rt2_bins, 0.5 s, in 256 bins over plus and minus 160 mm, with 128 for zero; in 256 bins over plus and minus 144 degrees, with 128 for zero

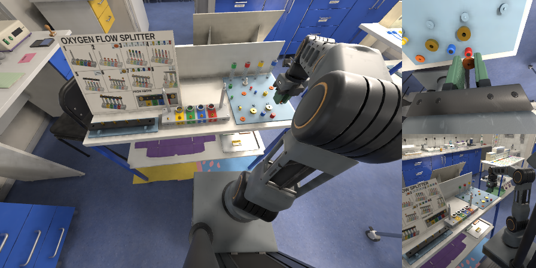R 415 -168 96, 0 -1 -100, 10 -99 1, 20. Base. Camera 8 166 495, 52 -1 -86, -1 -100 0

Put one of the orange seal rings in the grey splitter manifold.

0 128 213 169 128 128 128 207 128 128 128
